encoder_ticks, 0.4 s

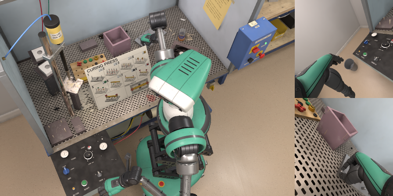R joints 1 122 -94 102 120 33 25, 73 -715 50, -5 -11 -99, 64 -77 6, 0, tips 15 36 124, 16 56 126, 6 44 65, -10 40 57, -21 40 52. L joints 12 55 18 137 56 -99 29, 410 314 255, 0 0 -100, -100 0 0, 96, tips 15 12 123, 21 -106 124, 4 -106 125, -13 -107 122, -28 -104 102. Torso joints 245. Base. Camera 366 724 1758, -12 -50 -86, -99 17 4
2061,3439,982,3214,3408,2427,2333,0,15,36,124,16,56,126,6,44,65,-10,40,57,-21,40,52,2180,2668,2249,3604,2683,926,2373,96,15,12,123,21,-106,124,4,-106,125,-13,-107,122,-28,-104,102,245,0,0,2048

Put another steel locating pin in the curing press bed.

2117,3382,869,3091,3134,2558,2707,1,16,46,121,18,46,122,6,44,64,-10,42,56,-21,41,51,2180,2669,2249,3605,2683,926,2373,96,15,12,123,21,-106,124,4,-106,125,-13,-107,122,-28,-104,102,245,0,0,2048
